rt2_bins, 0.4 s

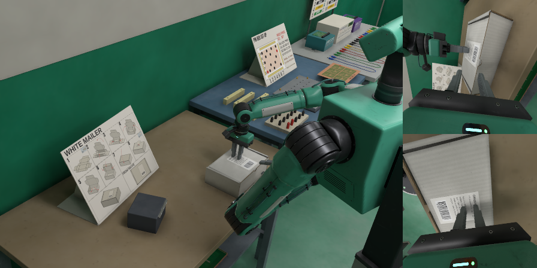R 623 -6 92, 0 -1 -100, 94 35 0, 18. L 470 -21 119, 89 31 -35, -32 -12 -94, 40. Base. Camera -537 1095 1152, 67 -52 -52, -57 -82 9

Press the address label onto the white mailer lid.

0 96 118 136 128 128 128 213 97 184 148 128 127 127 117 128 128 128
